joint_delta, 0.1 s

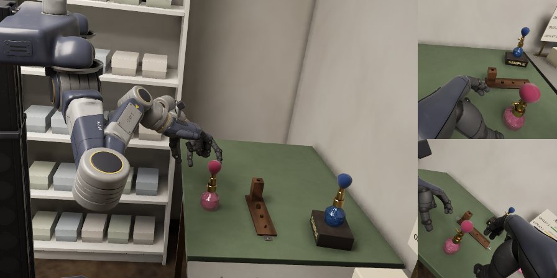R joints 76 73 -98 144 25 -75 69, 392 -183 213, 29 6 -95, 96 3 29, 57, tips 15 10 124, 24 83 126, 6 82 125, -10 41 66, -21 39 59. L joints 16 16 -43 105 18 -63 49, 483 -44 119, 3 -66 -75, -100 -5 0, 82, tips 15 2 124, 24 -95 126, 7 -95 125, -10 -41 66, -21 -39 60. Torso joints 588. Base. Camera 92 -1174 697, 31 87 -38, 95 -28 11

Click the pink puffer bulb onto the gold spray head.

done
